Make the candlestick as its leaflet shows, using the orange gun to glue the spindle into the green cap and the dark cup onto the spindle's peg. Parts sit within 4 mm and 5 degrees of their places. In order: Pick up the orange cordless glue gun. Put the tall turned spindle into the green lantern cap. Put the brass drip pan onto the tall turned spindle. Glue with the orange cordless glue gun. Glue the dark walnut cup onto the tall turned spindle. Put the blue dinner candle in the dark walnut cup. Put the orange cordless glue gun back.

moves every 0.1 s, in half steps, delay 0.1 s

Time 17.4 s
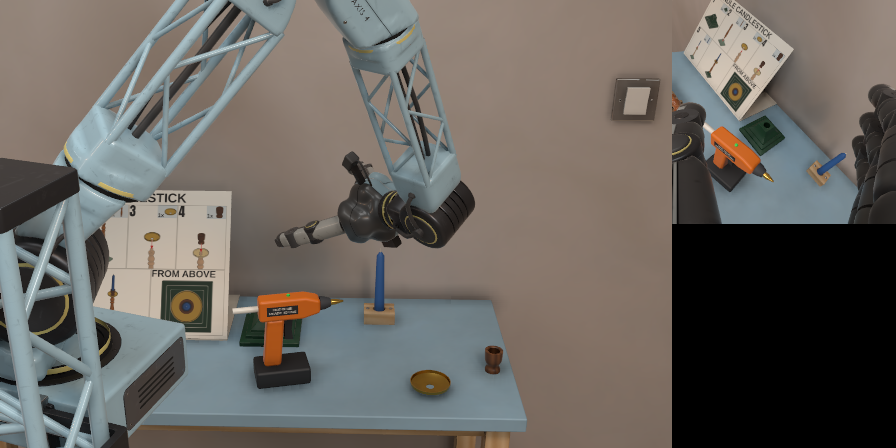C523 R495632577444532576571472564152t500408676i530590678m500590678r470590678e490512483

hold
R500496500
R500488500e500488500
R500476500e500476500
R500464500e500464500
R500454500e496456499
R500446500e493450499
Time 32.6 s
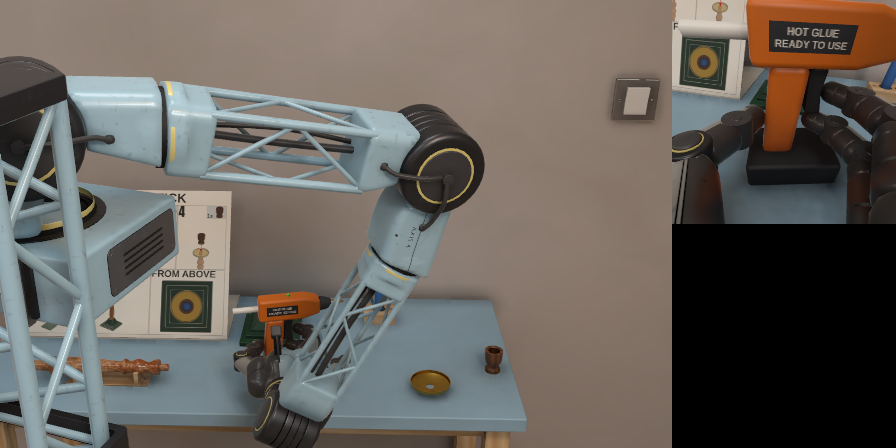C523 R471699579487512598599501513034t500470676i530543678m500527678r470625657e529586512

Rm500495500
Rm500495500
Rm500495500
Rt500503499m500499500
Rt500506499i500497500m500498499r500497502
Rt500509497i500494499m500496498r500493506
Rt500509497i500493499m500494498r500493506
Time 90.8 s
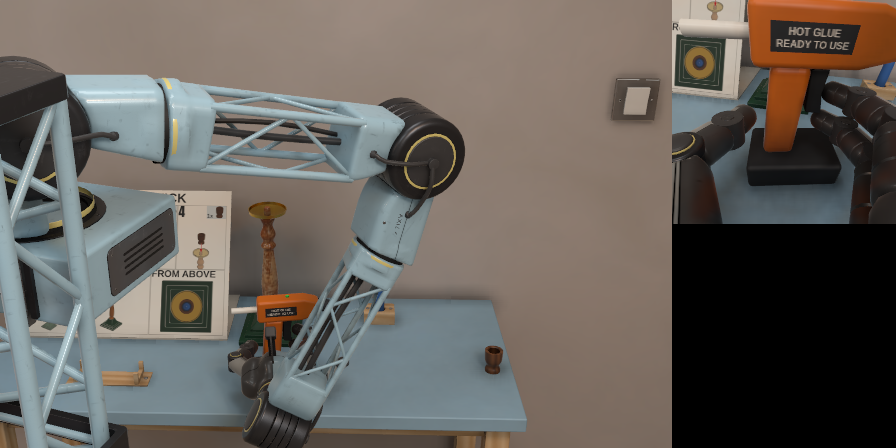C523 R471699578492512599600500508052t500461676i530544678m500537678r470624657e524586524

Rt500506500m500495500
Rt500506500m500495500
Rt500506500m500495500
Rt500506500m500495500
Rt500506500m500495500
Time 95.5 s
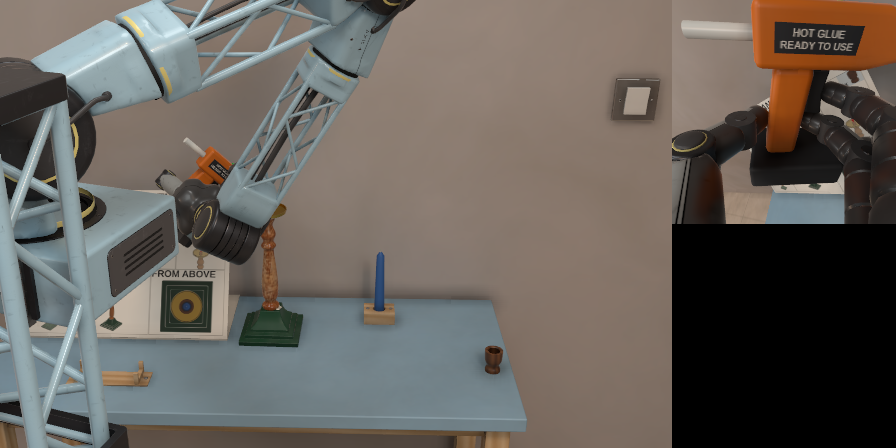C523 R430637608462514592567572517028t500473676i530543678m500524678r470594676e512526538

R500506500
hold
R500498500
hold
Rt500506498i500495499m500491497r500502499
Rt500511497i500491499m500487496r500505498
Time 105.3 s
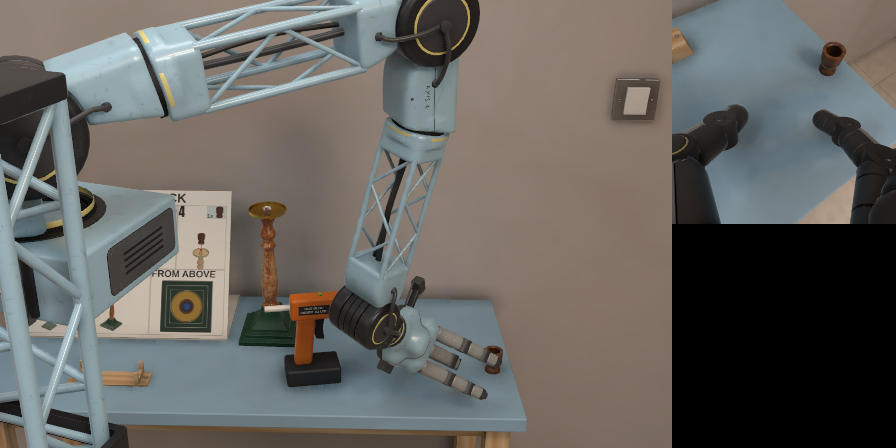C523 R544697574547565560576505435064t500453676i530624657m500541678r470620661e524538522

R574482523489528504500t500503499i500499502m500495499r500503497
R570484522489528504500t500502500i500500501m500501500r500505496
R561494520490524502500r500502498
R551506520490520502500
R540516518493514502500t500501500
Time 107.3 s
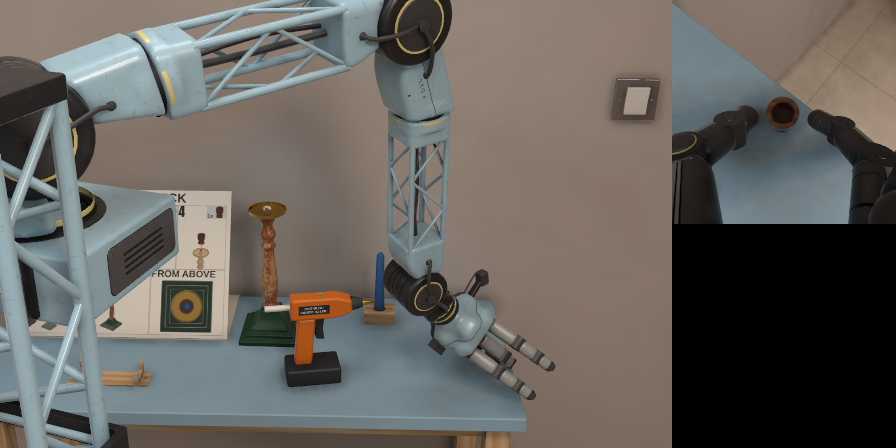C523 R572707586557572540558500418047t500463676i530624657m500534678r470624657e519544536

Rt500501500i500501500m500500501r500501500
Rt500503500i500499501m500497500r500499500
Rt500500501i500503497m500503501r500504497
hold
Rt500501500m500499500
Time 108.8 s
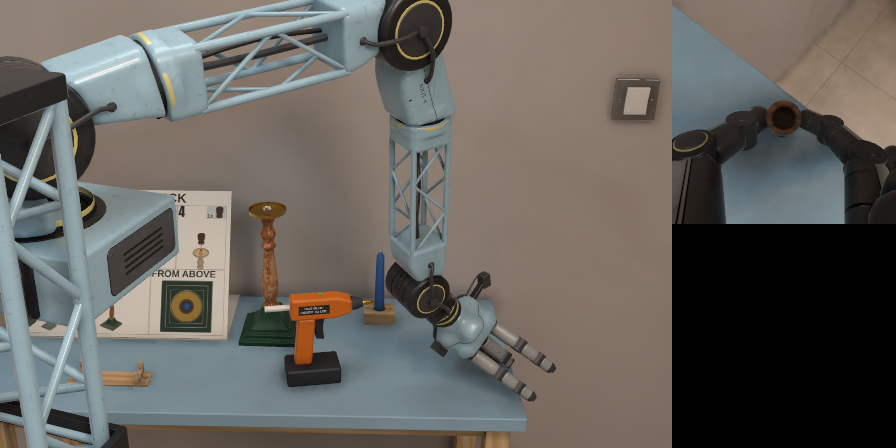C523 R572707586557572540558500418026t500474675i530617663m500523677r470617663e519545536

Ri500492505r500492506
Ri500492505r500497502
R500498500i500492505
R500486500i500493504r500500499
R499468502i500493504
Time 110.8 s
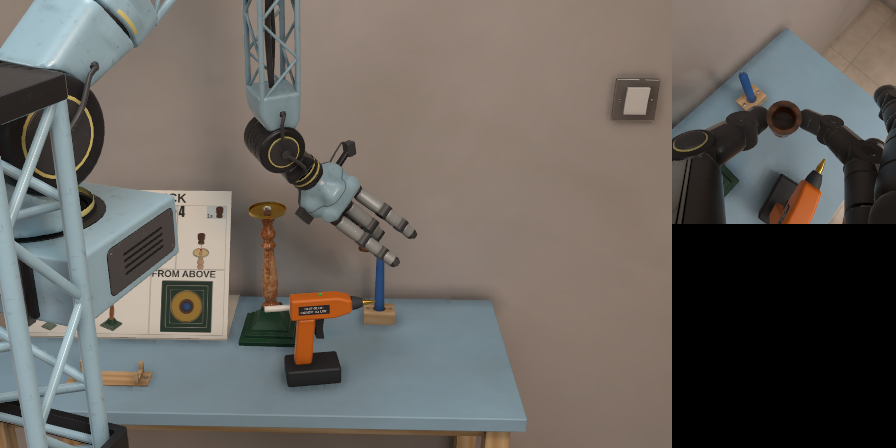C523 R507650609556574539561495421025t500474675i530595676m500523677r470602674e465486557

R387432536503492503500
R385432537504492501500
R387436536504492501500
R391444534504492501500
R402456530504492501500
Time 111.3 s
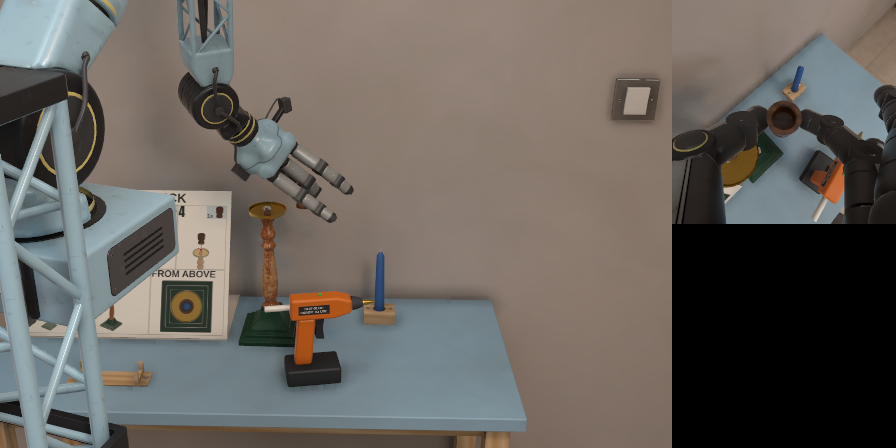C523 R478633618552573545567498425025t500474675i530595676m500523677r470602674e445472553

R428478523504492501500
R452498517
R475516508502496501500
R490522502
R500516500
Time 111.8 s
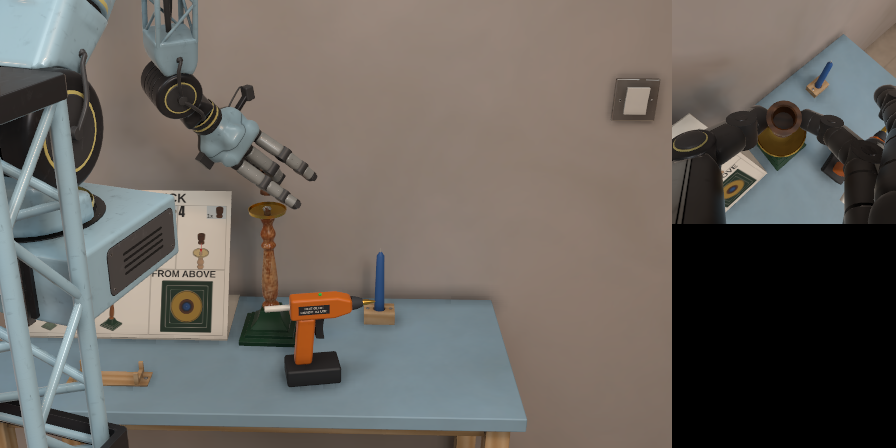C523 R466633622550572549570500428025t500474675i530595676m500523677r470602674e440472555

hold
hold
R500500497
hold
hold
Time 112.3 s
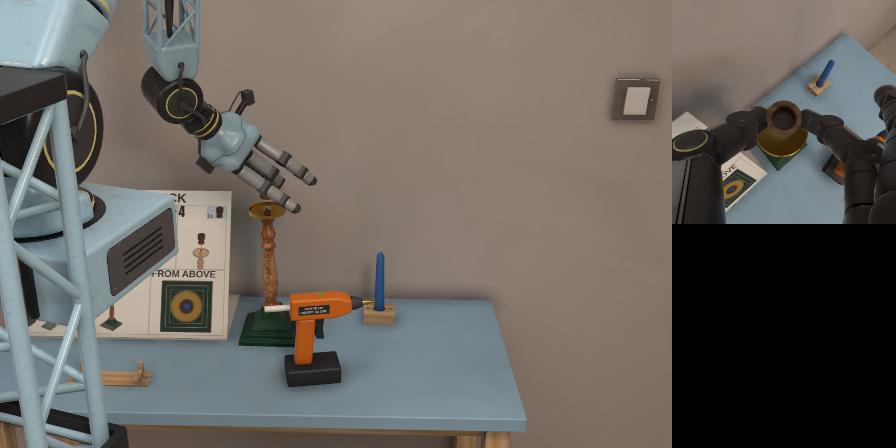C523 R467633622549572549570501428025t500474675i530595676m500523677r470602674e440473556

R500506500
R500512500
R500518500500500497500
R498520499
R498522499
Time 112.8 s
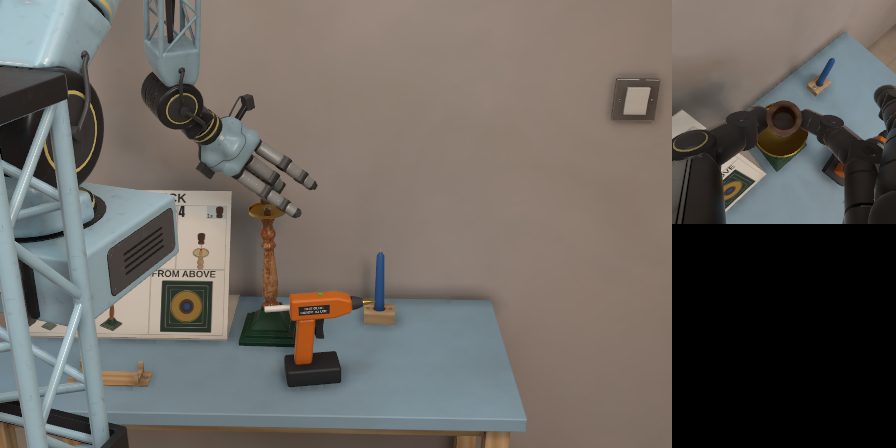C523 R467637622550571549570500428025t500474675i530595676m500523677r470602674e441476558

R498522499
R500522500
R500522500
R501520498
R503514500
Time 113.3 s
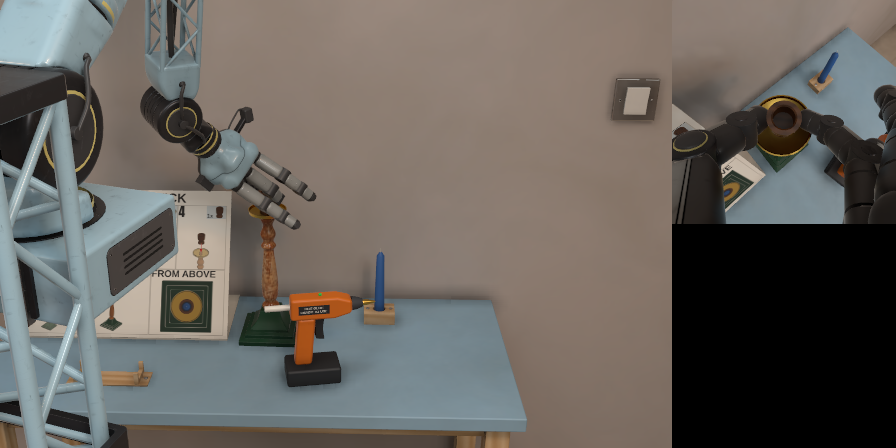C523 R466642622550571549570500428025t500474675i530595676m500523677r470602674e443481563

hold
R500506500
hold
hold
hold
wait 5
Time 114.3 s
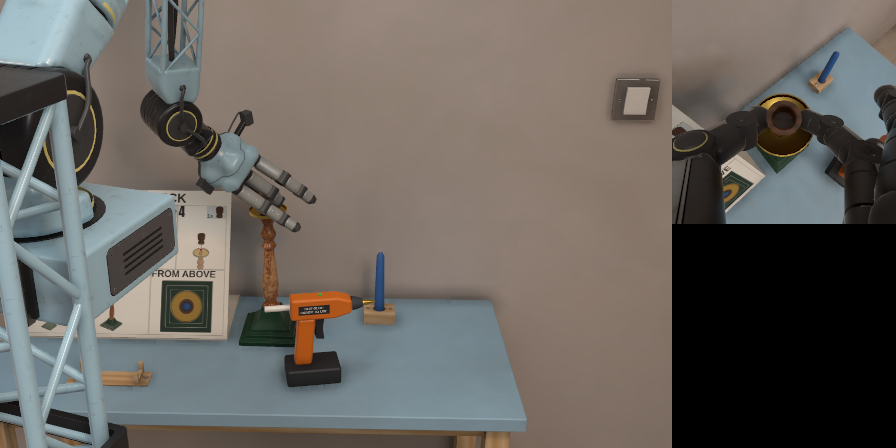C523 R466643622551571549570500428025t500474675i530595676m500523677r470602674e443481563

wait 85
R501500498
R501496498
hold
hold
hold
hold
hold
R500496500
R500494500
hold
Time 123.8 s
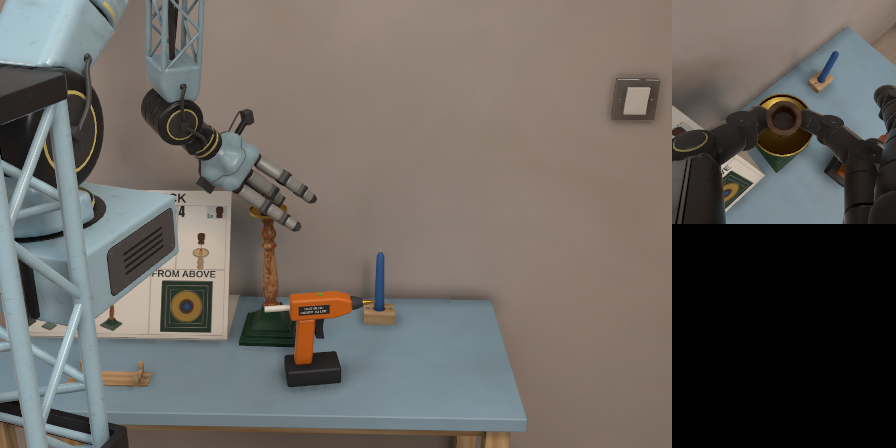C523 R466642622550571549570500428025t500474675i530595676m500523677r470602674e443481562

hold
hold
hold
hold
hold
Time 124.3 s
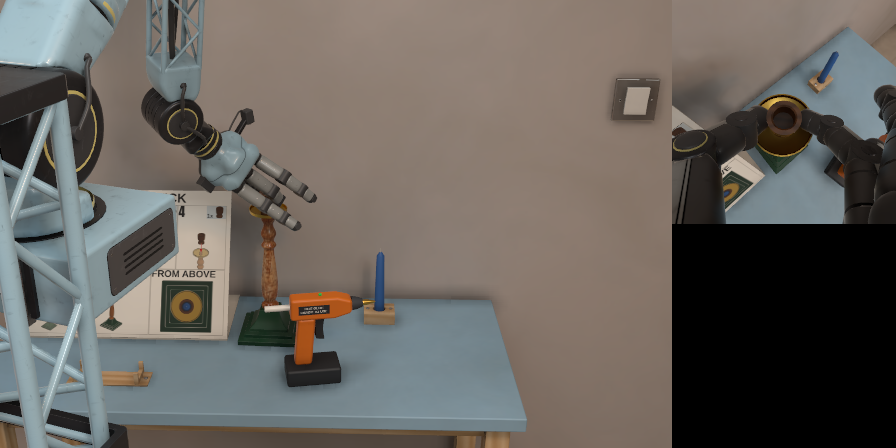C523 R467642622550571549570500428025t500474675i530595676m500523677r470602674e443481562

hold
hold
hold
R498500499t500510497m500485495r500504498
R498504499t500501500m500498500r500501500
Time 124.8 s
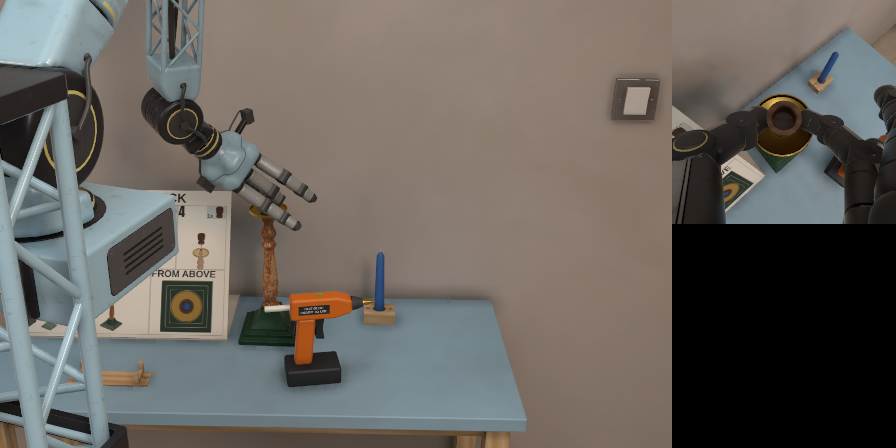C523 R466642622550571549570500428026t500474675i530595676m500523677r470602674e443481562

Rt500499500m500501500
hold
Rt500499500
R503502500m500501500
Rt500496500i500505497m500505500r500506497
Rt500492500i500516491m500509500r500509495
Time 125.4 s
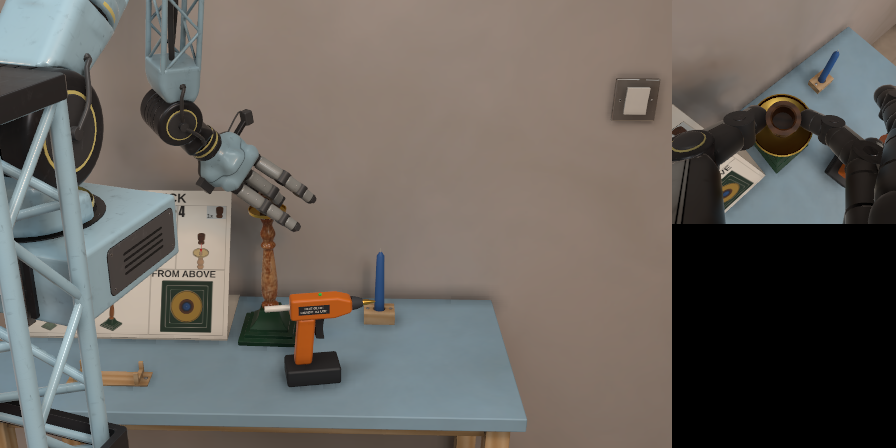C523 R466643622550571549570500429030t500471676i530595676m500525678r470600675e443481563

Rt500490500i500520488m500507500r500513491
Rt500493500i500520488r500516488
R498498499t500499500i500513491m500501500r500510492
R492492494t500502500i500510492r500509493
R487482487i500506495
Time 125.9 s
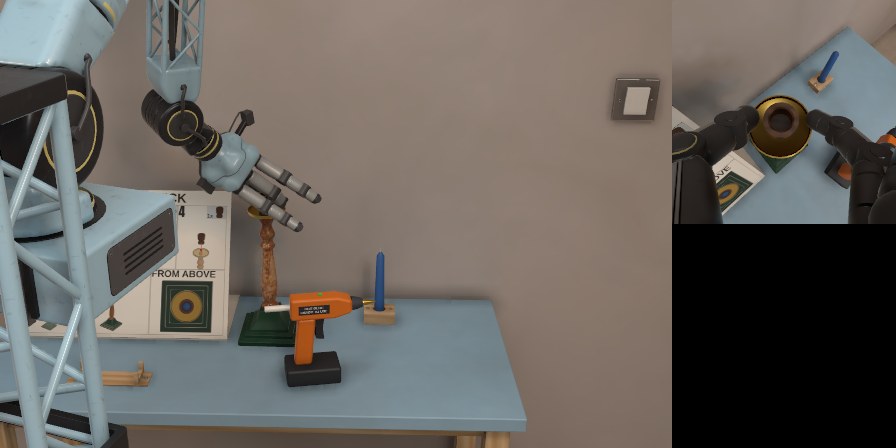C523 R466642622550571549570500428046t500463676i530619662m500533678r470613666e443481562

R477468478i500505496r500505496
R472458471r500505496
R482458472r500505496
R502464478500498500500r500505496
R539476491499500502500r500505496
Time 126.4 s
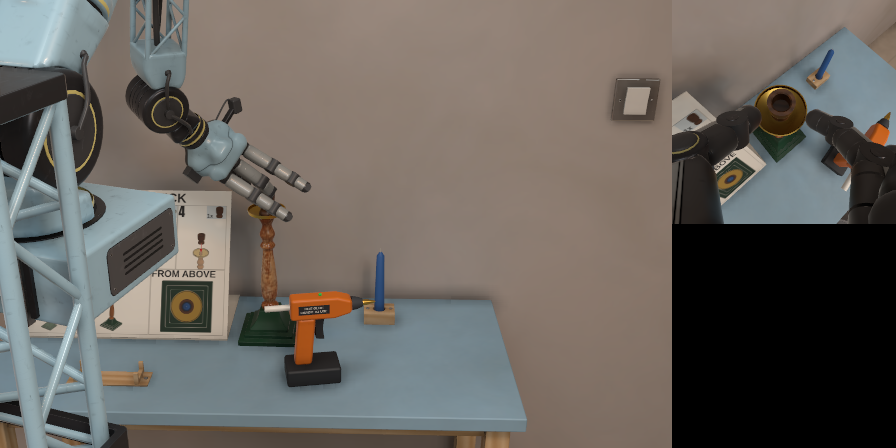C523 R462634616550571549570500429044t500465676i530625657m500533678r470619662e439472555

R570488501r500505496
R592504512497502503500
R602518515499502504500
R602530518
R598542517
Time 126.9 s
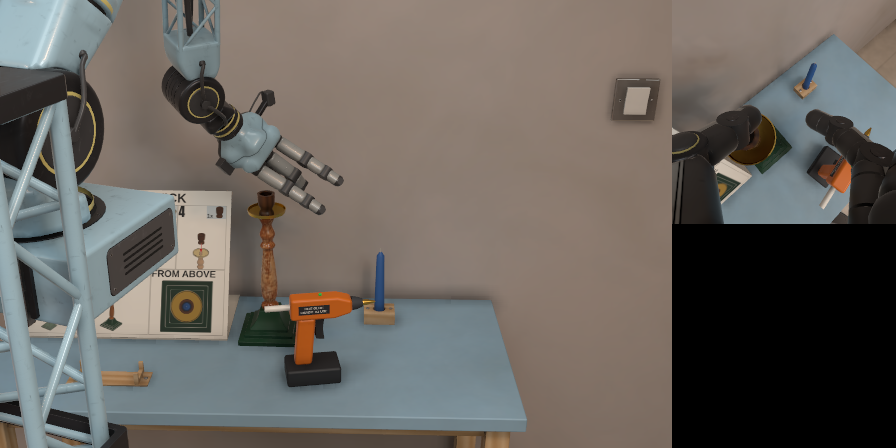C523 R481634617549573548569500428044t500465676i530625657m500533678r470624657e451474552

R585562514499496502500
R575578510500492500500
R567588504503488500500
R562594500504484498500
R560594500504480495500
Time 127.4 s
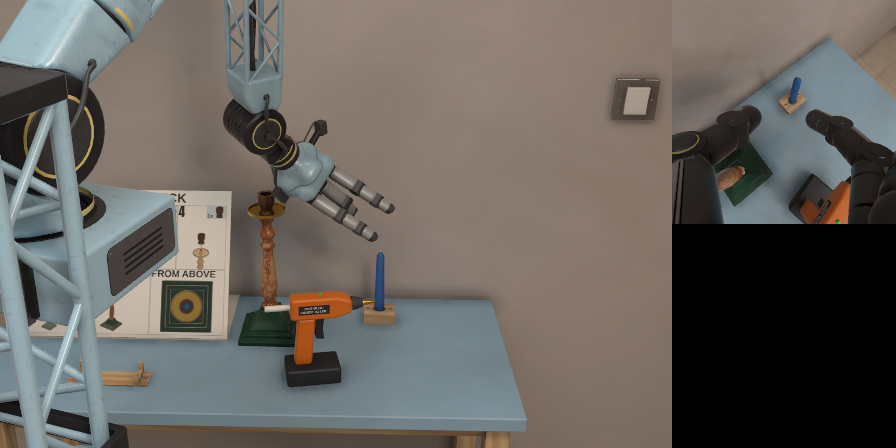C523 R502652620546573550573501432044t500465676i530625657m500533678r470625657e473492556

R557590506504480495500
R550578515504484498500
R540564523503488500500
R525544523501492498500
R513528519
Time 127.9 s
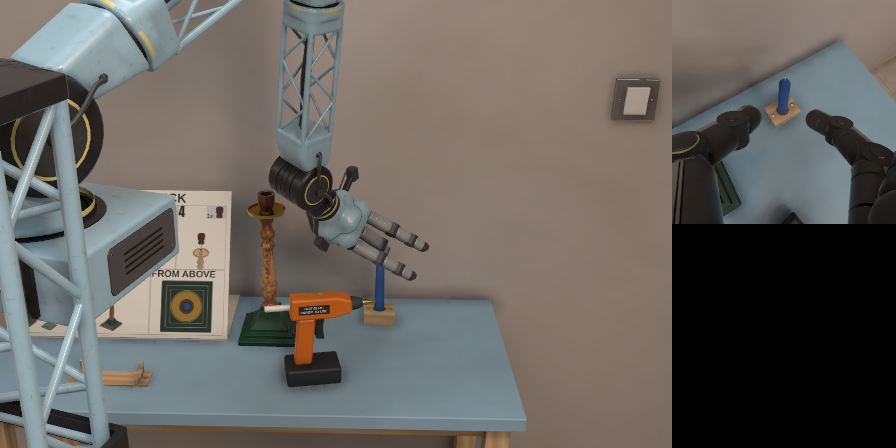C523 R515672624540571558582500443044t500465676i530625657m500533678r470625657e489511557

hold
R500502503
hold
R499500502
hold
hold
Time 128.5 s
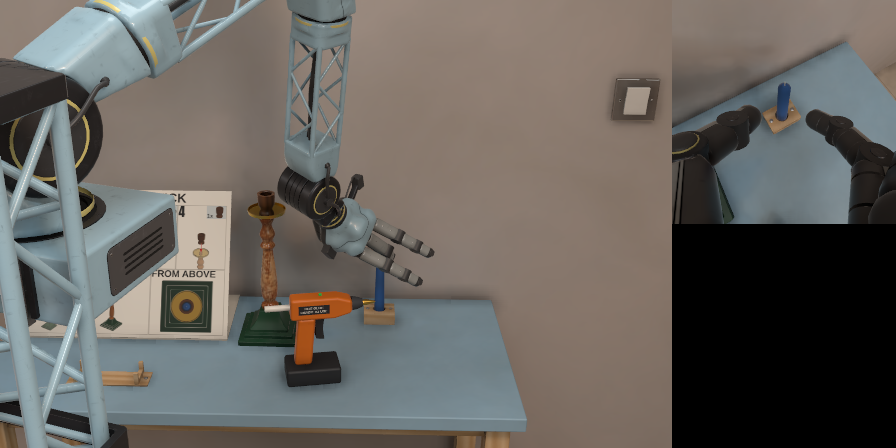C523 R516674626540571558583500444044t500465676i530625657m500533678r470625657e490513558

R503504505t500503500m500497500
R508512512502500501500t500505500m500496500
R515524520t500501500m500499500e504526511
R519532524t500503499i500499501m500496499r500498501
R520534529t500501500i500500499m500499500r500500499
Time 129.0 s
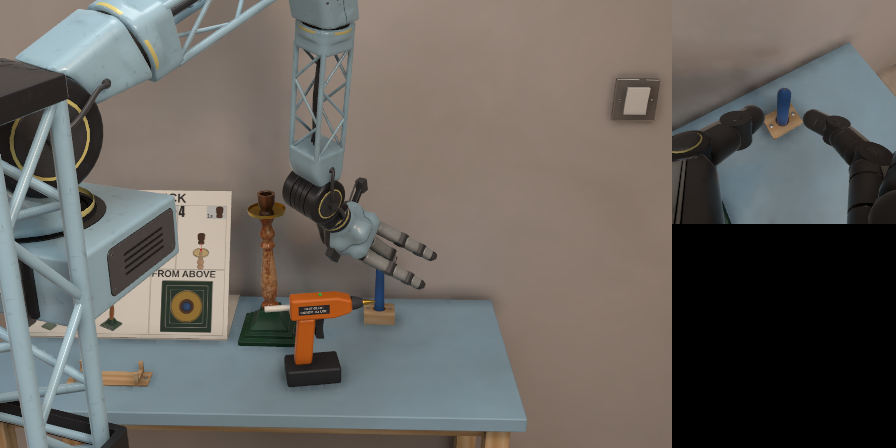C523 R518679629540571559583501444039t500468676i530625657m500530678r470624657e491518560

R519530527i500499500m500498500r500500499
R515524520t500504499i500498501m500495499r500498502
R510516513t500507498i500496503m500490497r500496503
R505508507t500501500i500505495m500500501r500501500
R502502501
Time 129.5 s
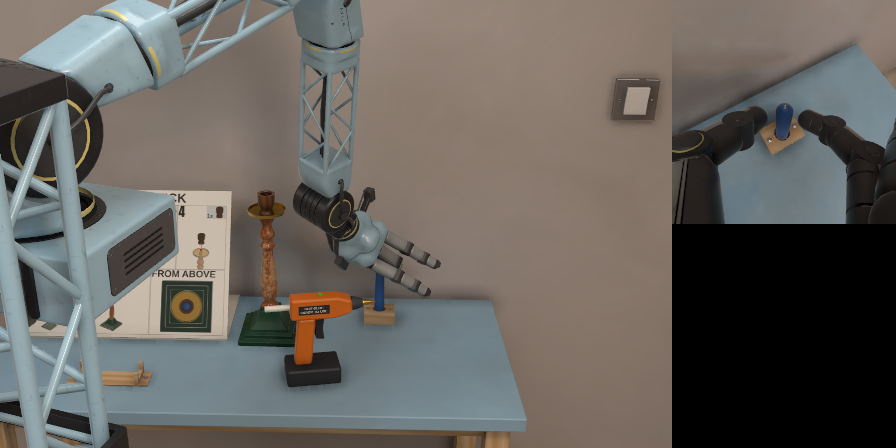C523 R522684634540571559583500444026t500473674i530615665m500522676r470621659e492524562

Ri500511490
Rt500498501
Rt500500501i500506495m500498500
Rt500504501m500495500
hold
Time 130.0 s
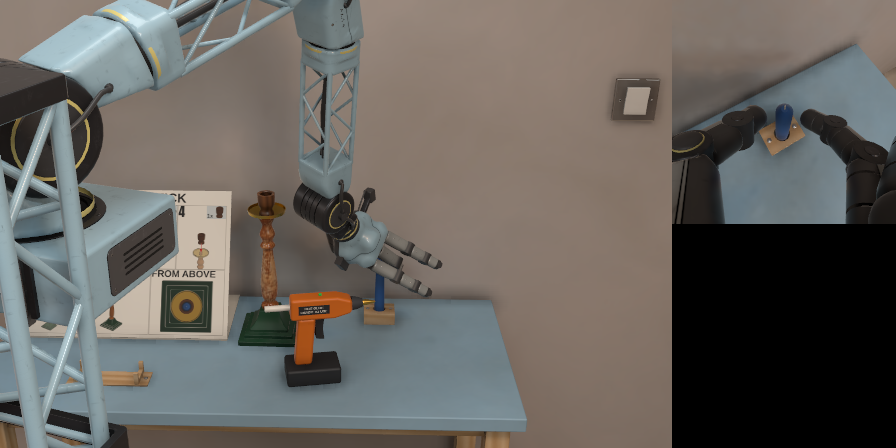C523 R522684634540571559583500444031t500471676i530623659m500526678r470625657e492524562

Rt500505500i500502498m500495500
Rt500506500m500495500
Rt500506500m500495500
Rt500506500m500495500
Rt500506500m500495500
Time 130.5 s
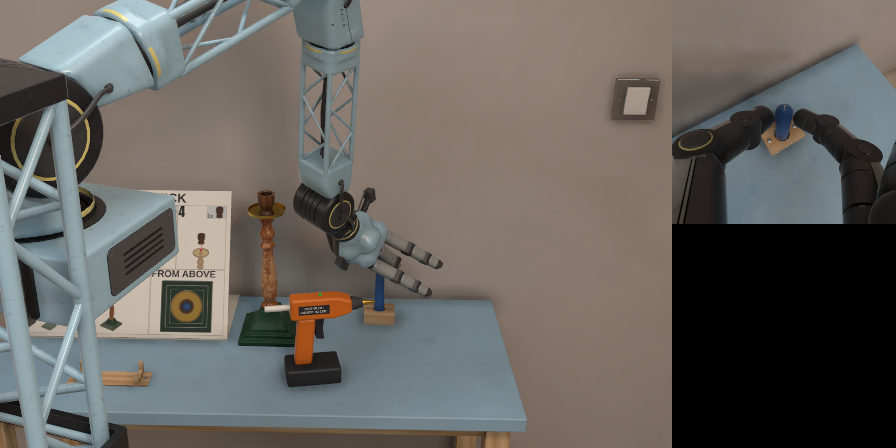C523 R522684634540571559583500444016t500479676i530622659m500518678r470625657e492524562

Rt500506500m500495500
Rt500503499m500496498
Rt500506497i500499500m500489495r500497503
Rt500510495i500496504m500482492r500493506
Rt500511495i500492506m500482492r500493506
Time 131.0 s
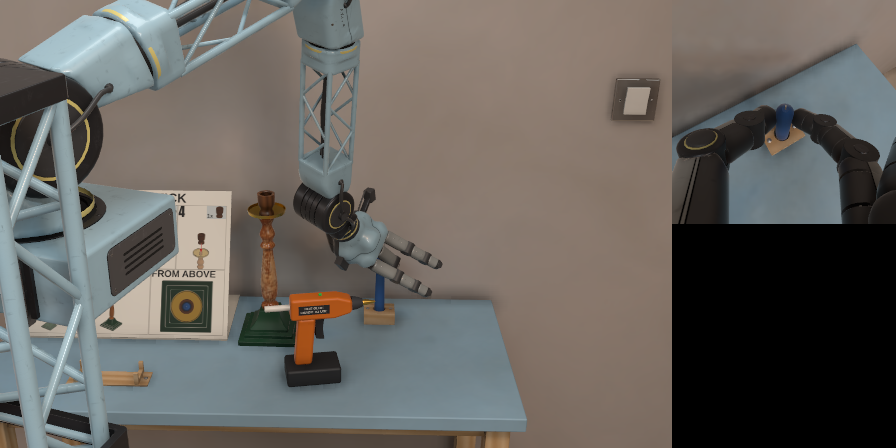C523 R522684634540571559583500444012t500482676i530619662m500517678r470622659e492524562

Ri500493505m500482493r500492506
Rt500511496i500492506r500492506
Ri500492505r500492506
Ri500492505r500492505
R500498500i500496502r500492505
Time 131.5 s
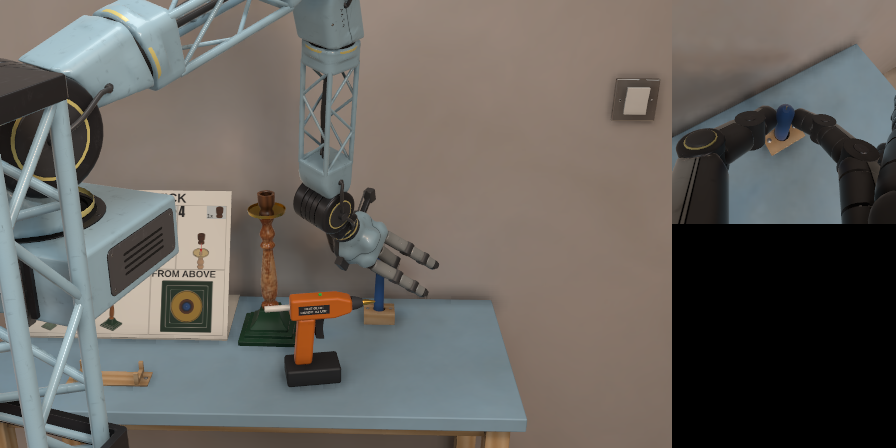C523 R522684634540571559583500444011t500482676i530607671m500516678r470610668e492524562

R500488500i500495503r500493504
R500474500i500494503r500492505
R500456500
R498442499
R493424499499504502500i500496502r500498501
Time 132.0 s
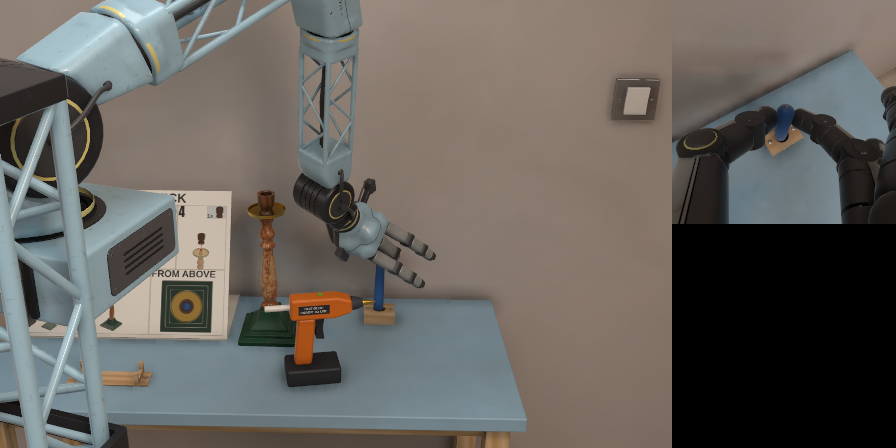C523 R522676634540570559582500443011t500482676i530600674m500516678r470600675e490517560

R486412498499506502500
R469406500497510503500
R453408497496512505500
R437412497493512505500
R430416496493512505500
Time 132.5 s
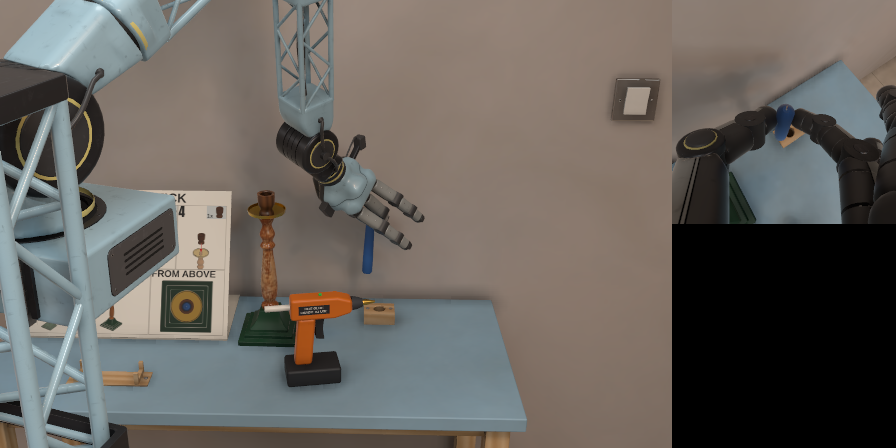C523 R513654633542573554578501437011t500482676i530597676m500516678r470599675e475495557

R430414499495512503500e388416500
R435412500496512502500e385420495
R438410500497512500500e387424486
R439410498500512500500e389430480
R437414494500510497500e391436474
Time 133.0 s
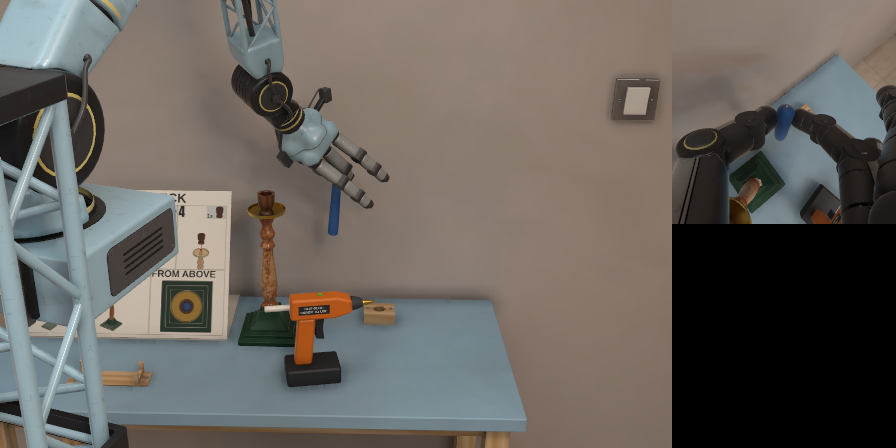C523 R497631633546575548571502429011t500482676i530597676m500516678r470599675e448475554

R431418492501510496500e395440470
R425422487502510494500e400446466
R422430481504508493500e409452463
R427442481502508494500
R439454483501508496500
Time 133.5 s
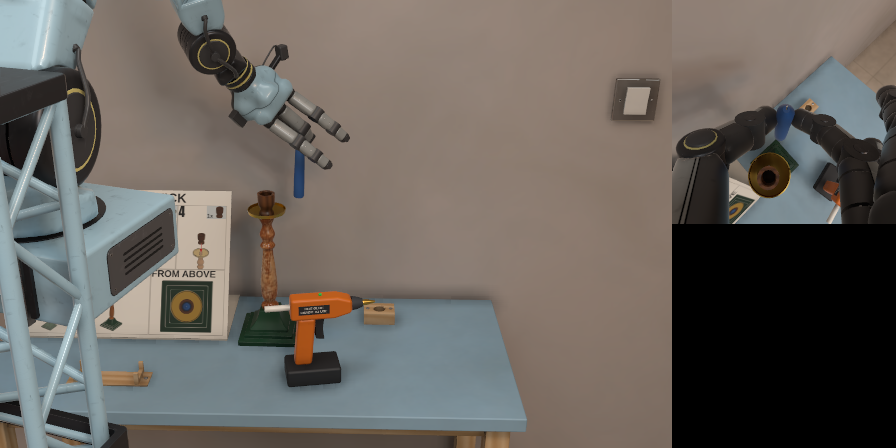C523 R478612629553571546565501424011t500482676i530597676m500516678r470599675e425461544

R456468490
R472482493
R487494497500502500500
hold
hold
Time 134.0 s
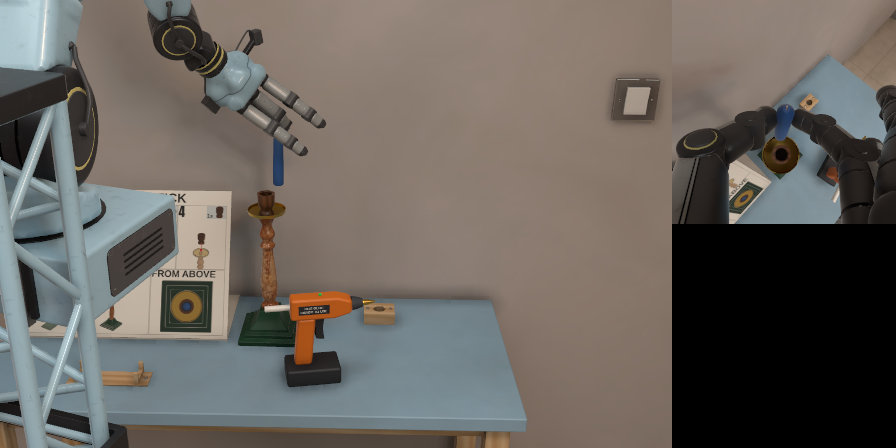C523 R472608627555571545563501423011t500482676i530597676m500516678r470599675e420458541

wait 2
R498498499
R497500497
R495500493
R494502492
R491502492498500499500
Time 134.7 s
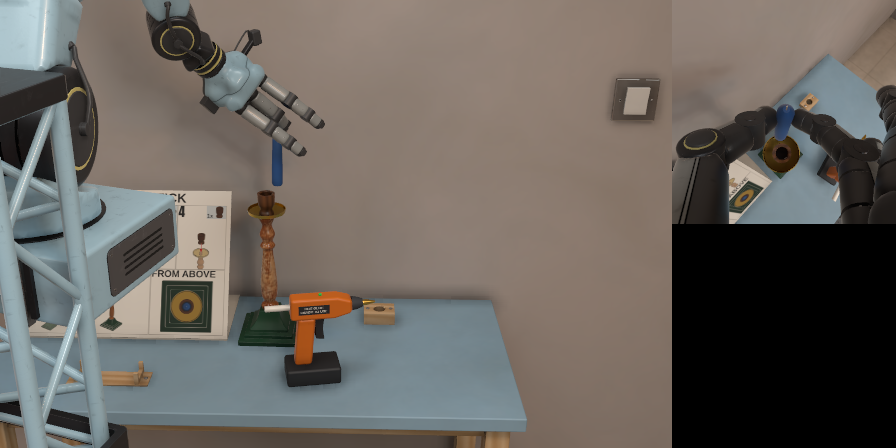C523 R471608627555571545563500423011t500482676i530597676m500516678r470599675e419458540

R491502492
R491502492
R494502492
R494502492
R492502491
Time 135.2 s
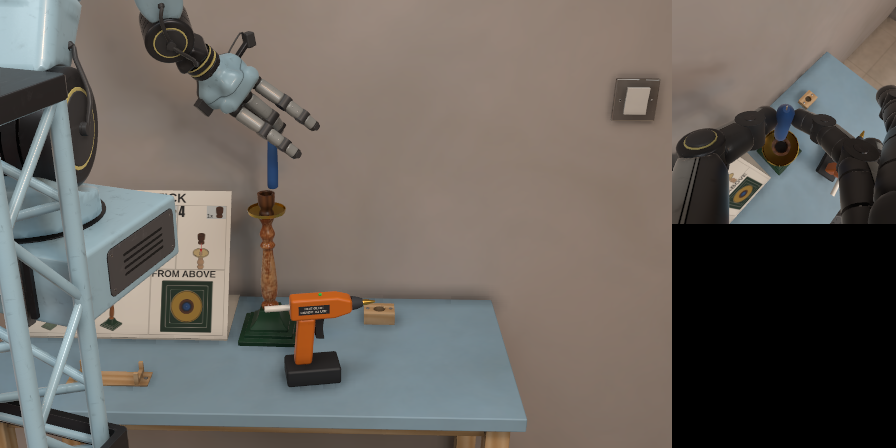C523 R469608625555571545563500423011t500482676i530597676m500516678r470599675e418458540

R491502492
R492502491
R494502492498500499500
R492502494
R494504495
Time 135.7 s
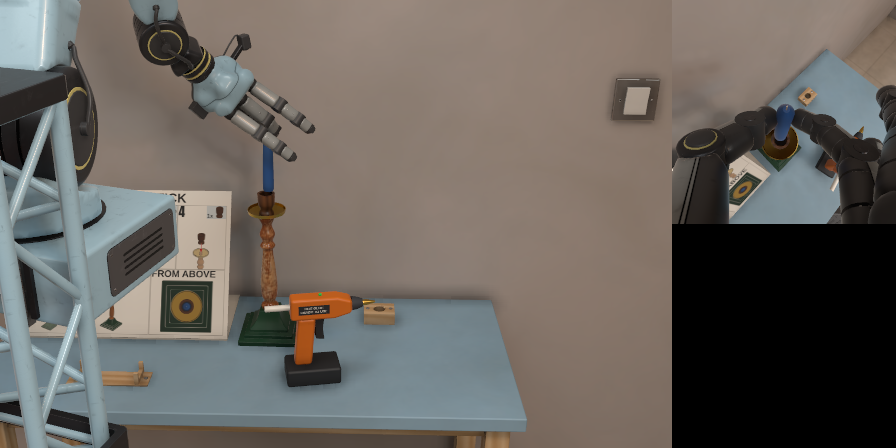C523 R467609623555571544563499423011t500482676i530597676m500516678r470599675e417457540

R495506496
R497510497
R498510499
R498512499
R501512498
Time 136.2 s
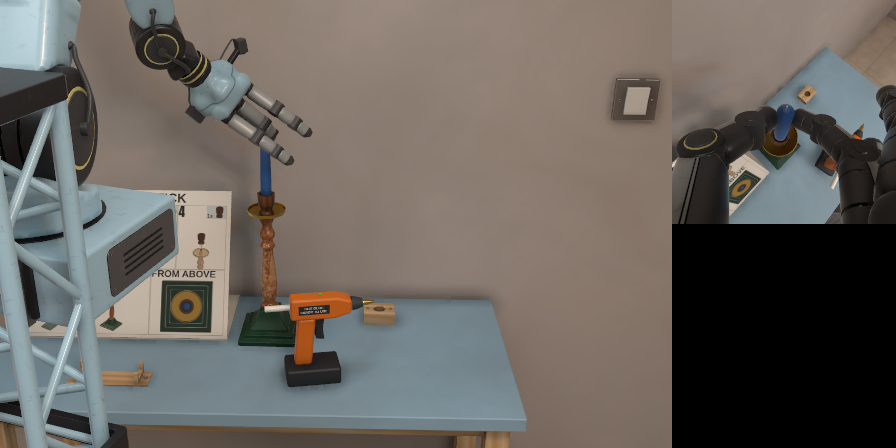C523 R466611622555571544563499423011t500482676i530597676m500516678r470599675e418458541

R501512498
R500510500
R500510500t500510496i500499500m500481492r500499500
R500510500
R501512498
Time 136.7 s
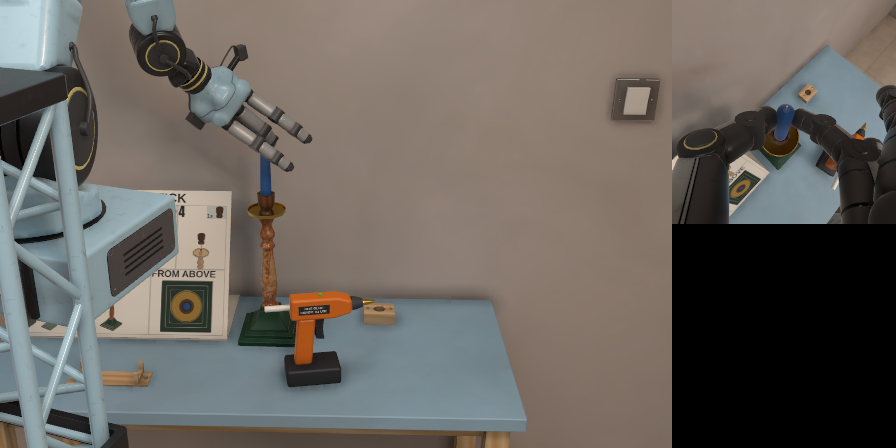C523 R466614622555571544563499423011t500482676i530596676m500516678r470599675e418460544

R500512500i500499500r500497501
R500512500
R500510500
R501498498
hold
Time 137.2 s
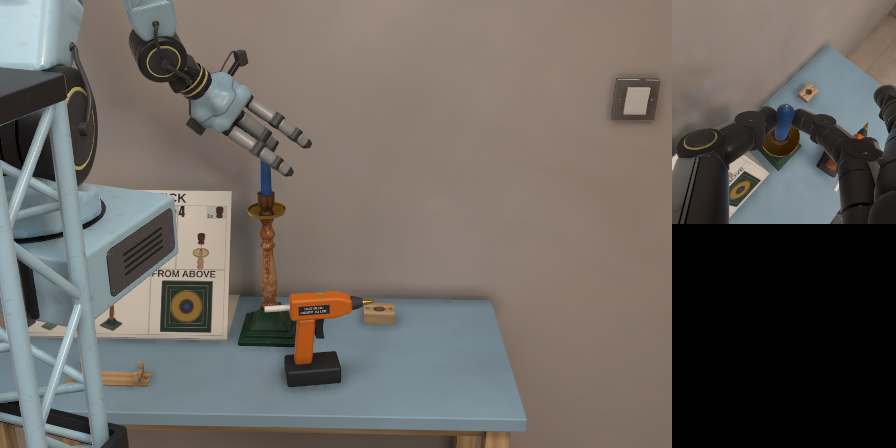C523 R466616622556570544563499423011t500482675i530595676m500516678r470596676e419461545

hold
R500502500
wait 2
Rt500506498m500490496
Rt500501500m500499500
Rt500499500m500501500
hold
Rt500499500m500500499
Rt500499500m500501500
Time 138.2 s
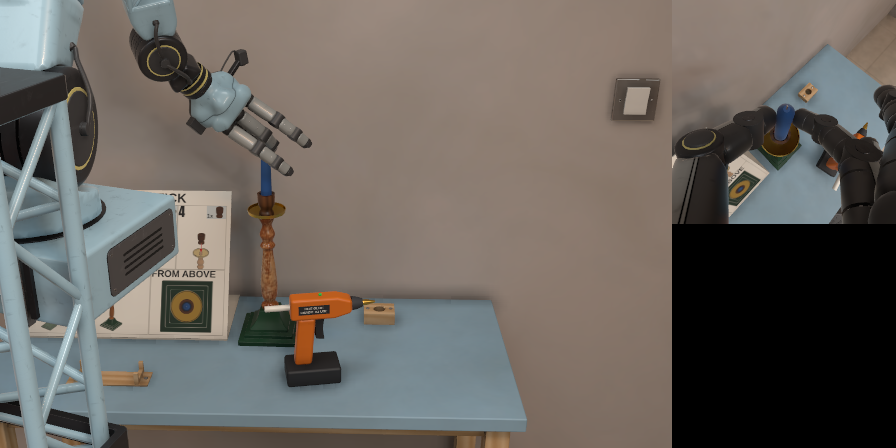C523 R466615622555571544563499423015t500480676i530595676m500519678r470596676e419461545

Rt500495500m500504500
Rt500490500i500514493m500509500r500514492
Ri500517491r500519489
Rt500494500i500517490m500505500r500522486
Rt500498500i500516489r500517488
Ri500514490r500511492
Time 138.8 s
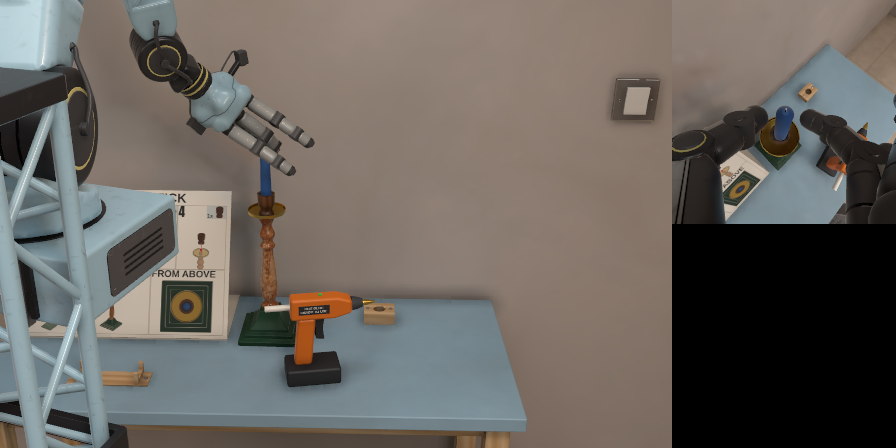C523 R466616622555571544563499423032t500471676i530613666m500527678r470617663e419461545

Ri500511492r500507495
Ri500506495
Rr500501499
hold
Ri500502498r500502498
R497496497t500497500m500503500
R492490494t500493500m500507500
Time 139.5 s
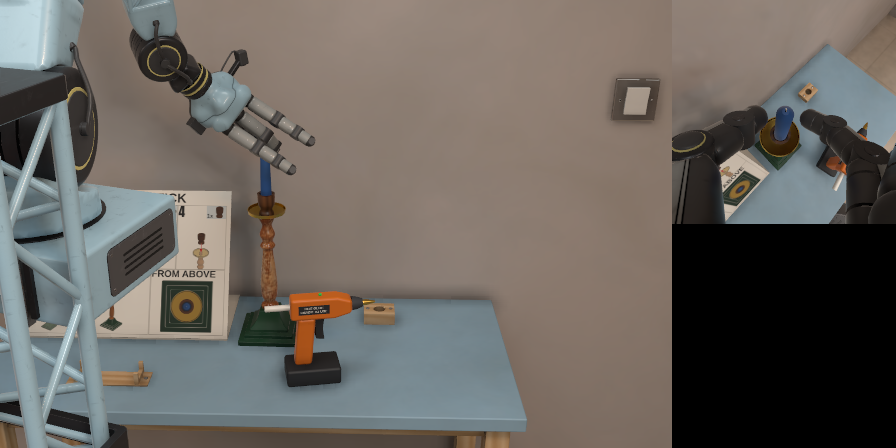C523 R466616622555571544563499423032t500471676i530623658m500527678r470623659e419461545

R484482484t500490500m500510500r500503497
R475470474t500488500m500511500
R468464463t500488500m500512500
R463464451t500488500m500512500
R462470442t500488500m500512500
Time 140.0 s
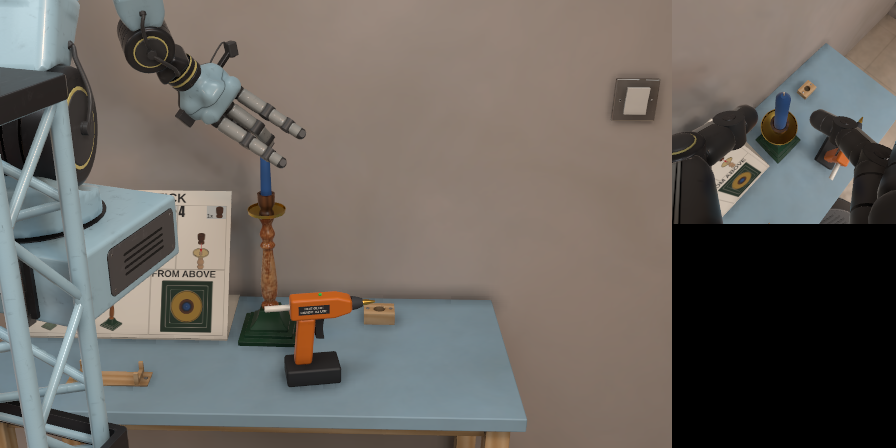C523 R460609616555571544564499423059t500458676i530623659m500541678r470623659e415455535

R464474441
R468478447
R477484459
R486492476
hold
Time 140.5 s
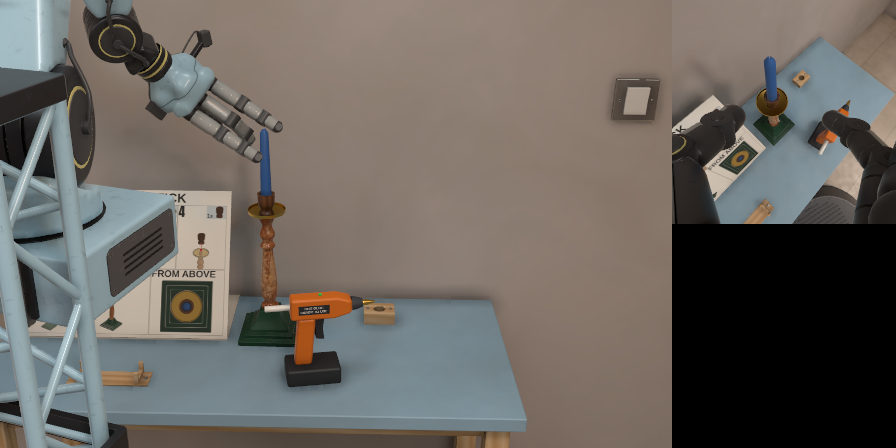C523 R452603603555570545564499423079t500448676i530623659m500550678r470622659e412449524

hold
hold
R501500498
hold
Rt500499500
Rt500494501i500499501m500505501
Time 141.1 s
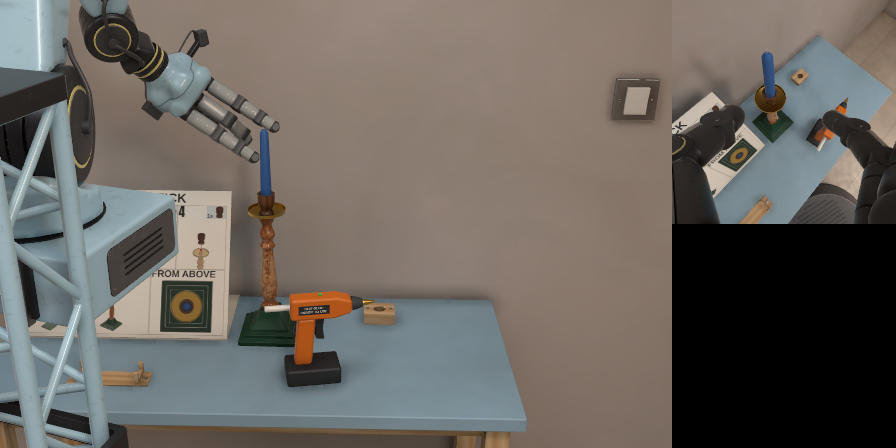C523 R452603602555571544563499423079t500448676i530623659m500550678r470622659e412449524

Rt500484504i500489508m500516503
Rt500469502i500481514m500531502
Rt500465499i500473516m500532499
Rt500474497i500477512m500520498
Rm500513497
Rt500494498
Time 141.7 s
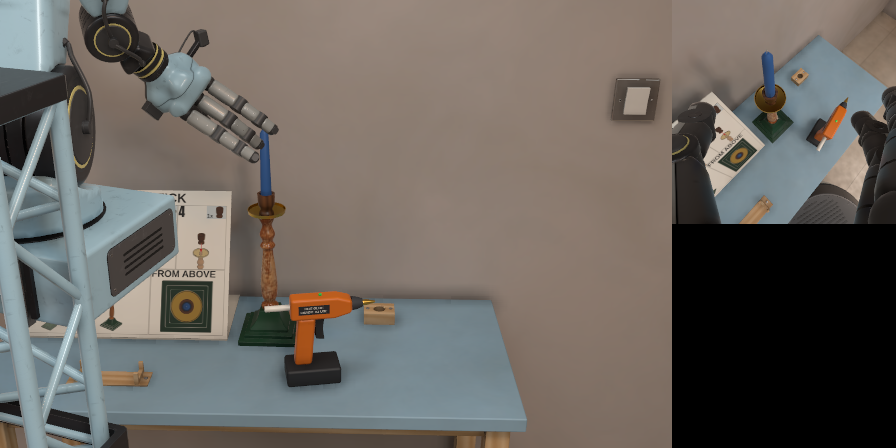C523 R452603602555571544563499423147t500413678i530597675m500584680r470622659e412449524

hold
Rt500499499i500498500m500499499r500502498
R501502498t500504500i500494501m500494500
R503506500500502500500t500508500i500491500m500491500
R507512498499504502500t500510500i500490500m500490500
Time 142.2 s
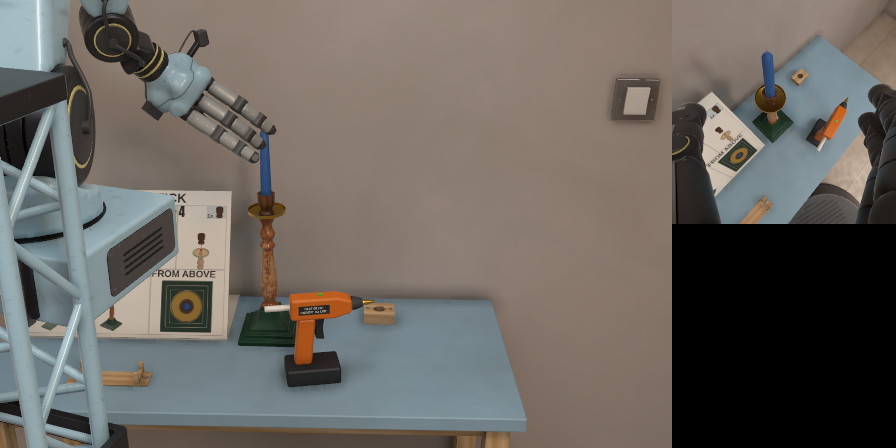C523 R452604602555571544563499423152t500410676i530587678m500586678r470622660e412449524

R510516498499506504500t500510500i500490500m500490500
R515524494498508506500t500509500i500490500m500490500
R518532491496510507500t500507500i500489500m500489500
R522540490495512509500t500506499i500489500m500489500
R525544489495512509500t500506499i500489500m500488500
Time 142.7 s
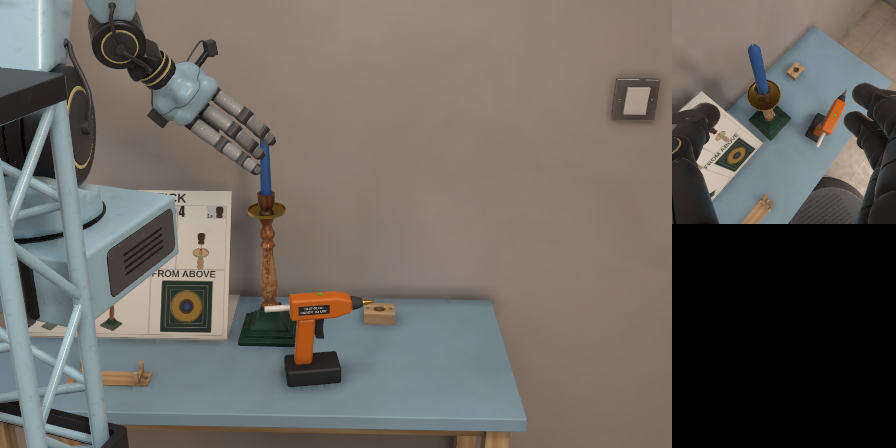C523 R455610601555574539558500418123t500424677i530571678m500570678r470621660e414452530

R527546486494512510500t500507499i500489500m500488500
R528548485494512510500t500508500i500489500m500488500
R528548485495512509500t500509500i500489500m500489500
R527550483495512509500t500509500i500488500m500489500
R527548481497512510500t500510500i500488500m500488500
